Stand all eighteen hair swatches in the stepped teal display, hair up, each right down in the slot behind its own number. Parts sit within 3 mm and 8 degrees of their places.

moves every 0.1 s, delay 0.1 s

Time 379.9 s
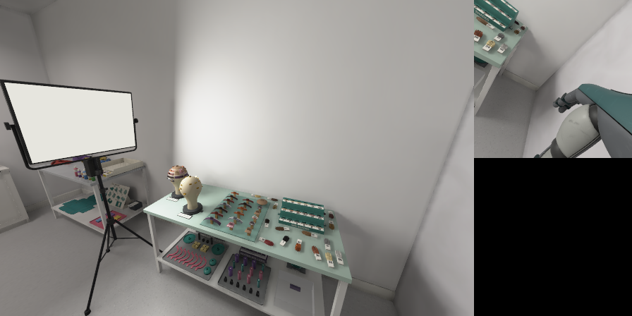C516 R640636305500600500572500570096t515488623i521606624m504606625e564545227 E546516

hold
B500500503
B500500510
B500500520
B500500530
B500500540
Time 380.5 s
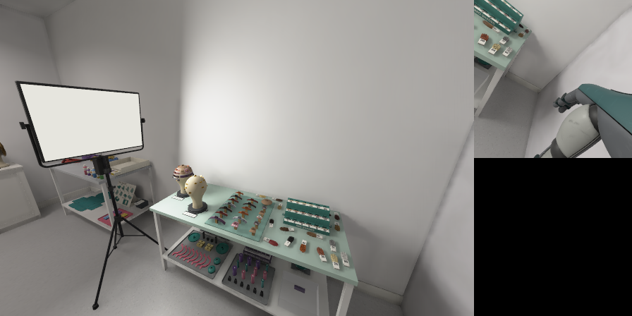C516 R640636305500600500572500570096t515488623i521606624m504606625e564545227 E546516

R499500501 B500500548
B500500556
B500500563
B500500569
B500500573
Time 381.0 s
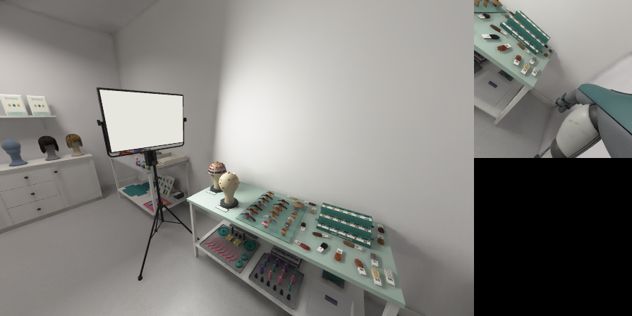C516 R639636305500600500572500570096t515488623i521606624m504606625e564545227 E546516

B500500577
B500500580
B500500580
B500500580
B500500579
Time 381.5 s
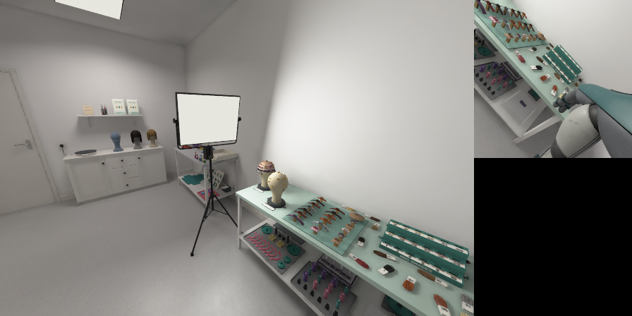C516 R640636305500600500572500570096t515488623i521606624m504606625e564545227 E546516

B500500576
B500500572
B500500567
B500500561
B500500553
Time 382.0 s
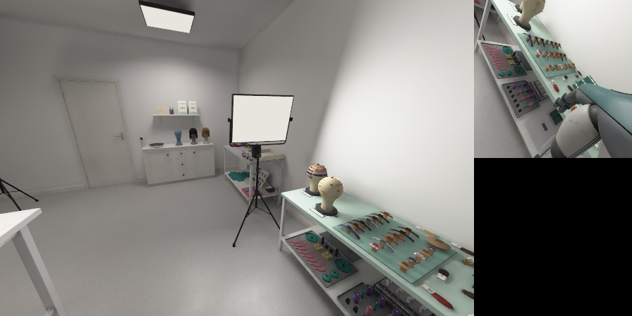C516 R640636305500600500572500570096t515488623i521606624m504606625e564545227 E546516

B500500545
B500500536
R500500500 B500500527
B500500517
R501500499 B500500508
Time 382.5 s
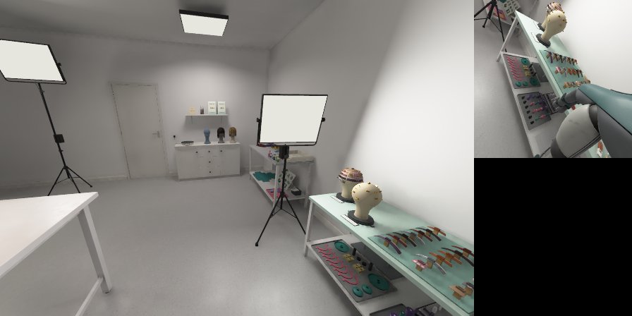C516 R640636305500600500572500570096t515488623i521606624m504606625e564545227 E546516

B503500501
B509500499
B517500499
B525500500
B532500500
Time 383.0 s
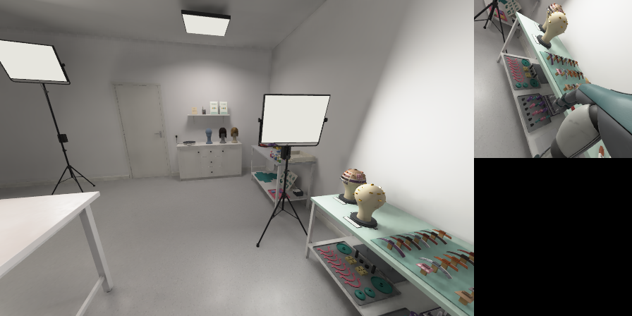C516 R640636305500600500572500570096t515488623i521606624m504606625e564545227 E546516

B538500500
B544500500
B549500500
B554500501
B559500501
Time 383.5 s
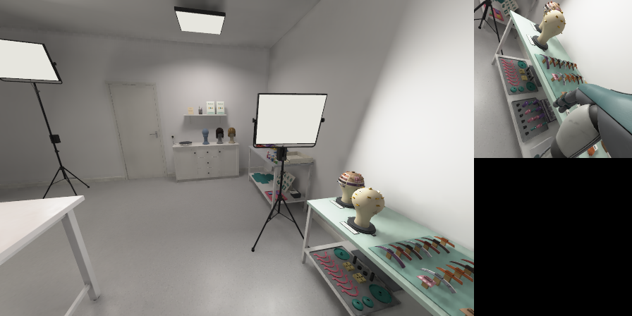C516 R640636305500600500572500570096t515488623i521606624m504606625e564545227 E546516

B563500501
B566500500
B569500500
B571500500
B572500501
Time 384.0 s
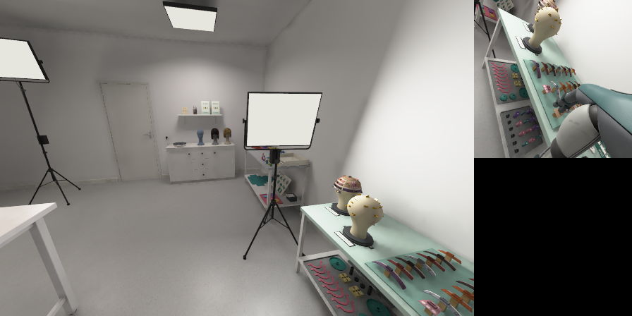C516 R640636305500600500572500570096t515488623i521606624m504606625e564545227 E546516

B572500501
B572500501
B570500500
B568500500
B565500500
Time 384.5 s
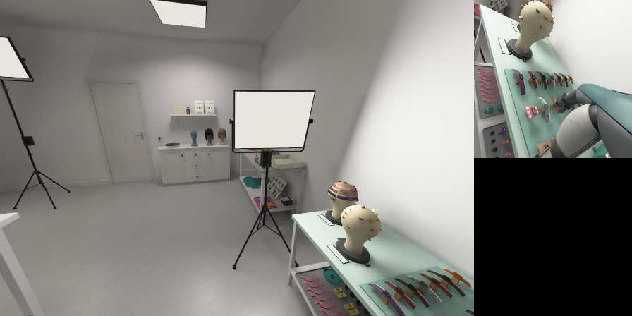C516 R640636305500600500572500570096t515488623i521606624m504606625e564545227 E546516

B562500501
B558500501
B553500500
B548500500
B542500500
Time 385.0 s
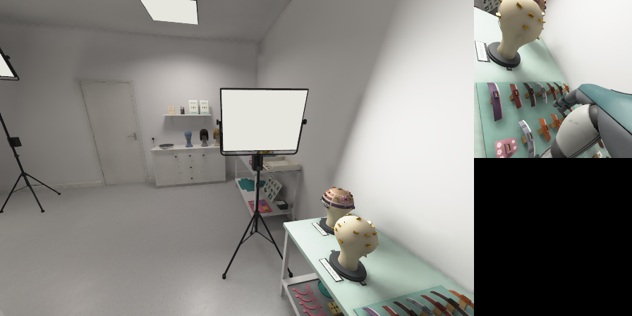C516 R640636305500600500572500570096t515488623i521606624m504606625e564545227 E546516

B535500500
B529500500
B522500501
B515500501
B507500500
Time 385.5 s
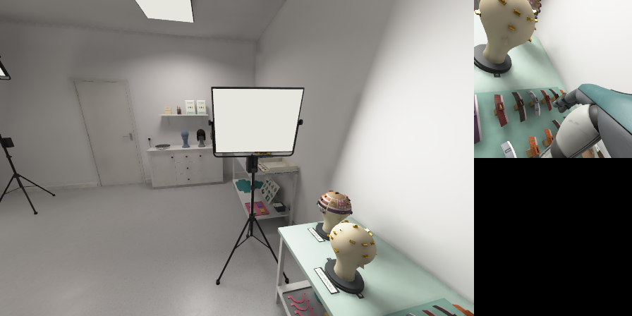C516 R640636305500600499572500570096t515488623i521606624m504606625e564545227 E546516

B502500498
B500500494
B500500489
B500500484
B500500478
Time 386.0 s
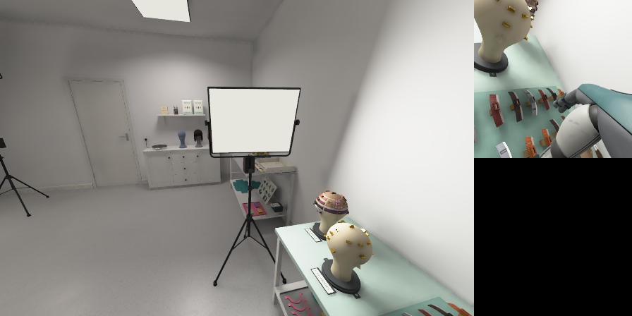C516 R640636305500600500572500570096t515488623i521606624m504606625e564545227 E546516

B500500473
B500500468
B500500464
B500500459
R501500499 B500500454
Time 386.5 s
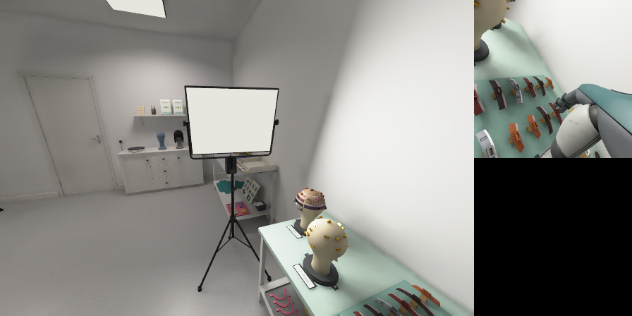C516 R640636305500600500572500570096t515488623i521606624m504606625e564545227 E546516

B500500449
B500500445
B499500442
B499500438
B500500434
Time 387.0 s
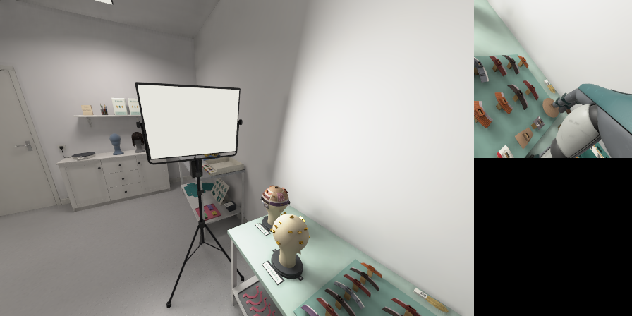C516 R640636305500600500572500570096t515488623i521606624m504606625e564545227 E546516

B500500431
B500500428
B500500425
B500500422
B500500420
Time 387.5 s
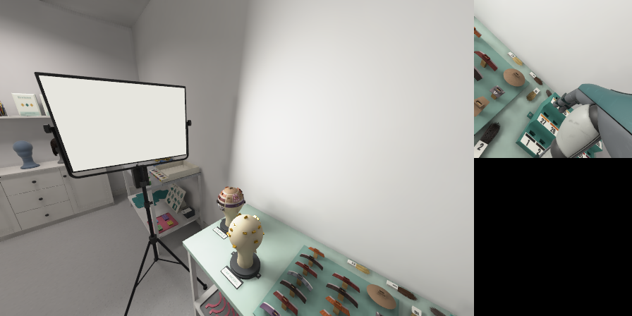C516 R640636305500600499572500570096t515488623i521606624m504606625e564545227 E546516

B500500418
R501500499 B500500417
B500500415
B500500414
B500500414
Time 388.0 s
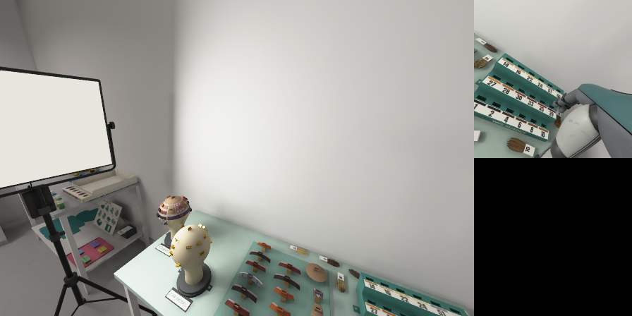C516 R640636305500600499572500570096t515488623i521606624m504606625e564545227 E546516

B500500414
B500500413
B500500413
B500500414
B500500416
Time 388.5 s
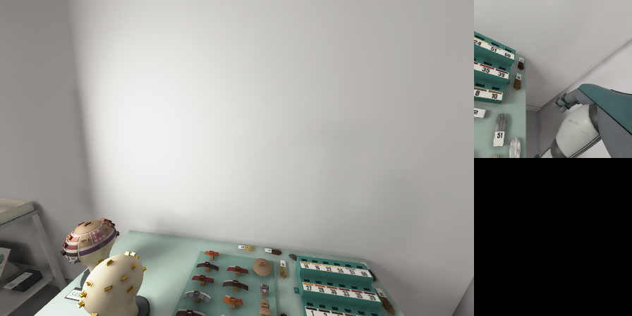C516 R640636305500600499572500570096t515488623i521606624m504606625e564545227 E546516

B499500417
B499500419
B500500420
B500500423
R500500500 B500500425
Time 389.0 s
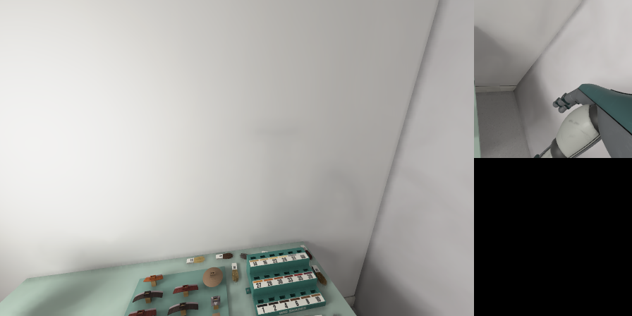C516 R640636305500600499572500570096t515488623i521606624m504606625e564545227 E546516

B500500429
B500500432
B500500435
B500500439
B500500443
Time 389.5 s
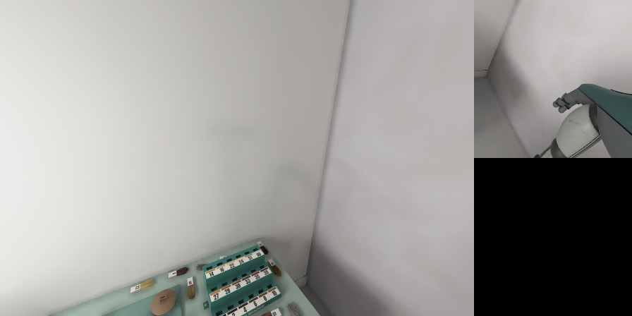C516 R640636305500600500572500570096t515488623i521606624m504606625e564545227 E546516

R500500500 B500500447
B500500451
B500500456
B500500460
R500500500 B500500465
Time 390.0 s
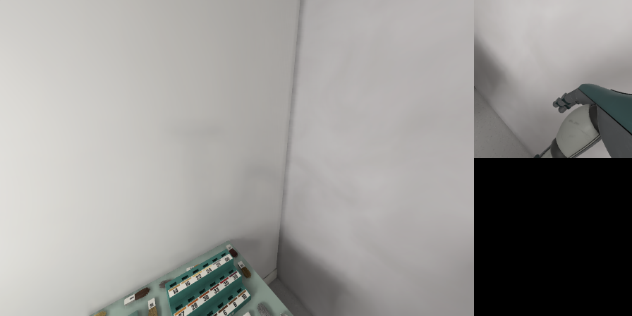C516 R640636305500600500572500570096t515488623i521606624m504606625e564545227 E546516

B500500470
B500500475
B500500480
R500500500 B500500486
R499500501 B500500491
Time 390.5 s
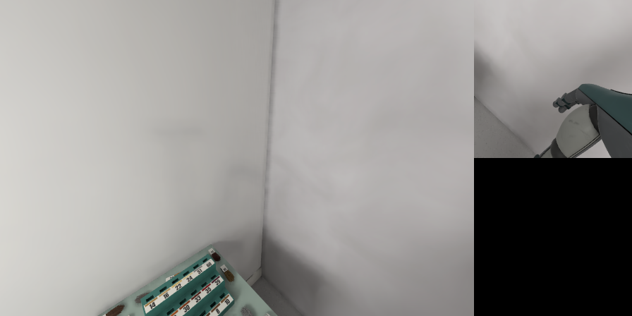C516 R640636305500600500572500570096t515488623i521606624m504606625e564545227 E546516

hold
hold
hold
E506504
E527519
E558541
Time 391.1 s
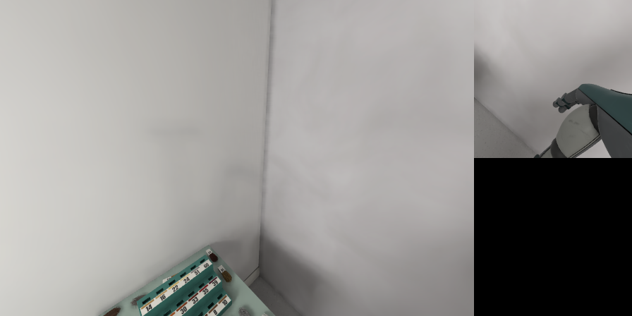C517 R641636303500600500573500569096t515488623i521606624m504606625e564545226 E546517

E592566
E619585
E636597
E638598
E626590
